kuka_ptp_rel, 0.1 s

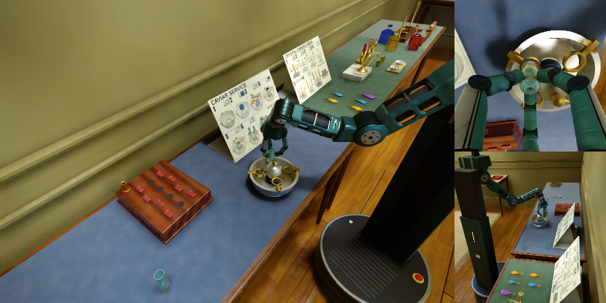R joints 42 37 72 -37 -92 -117, 418 -393 127, 0 0 -100, 38 93 0, 22, tips 0 -19 152, 17 10 152, -17 10 152. Torso joints 709. Base. Camera 943 159 788, -38 -65 -66, -84 54 -4

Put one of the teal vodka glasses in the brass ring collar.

PTP_REL {A1 -0.04, A2 -0.18, A3 -0.69, A4 -0.01, A5 0.66, A6 0.55}
GRIP(6.7)
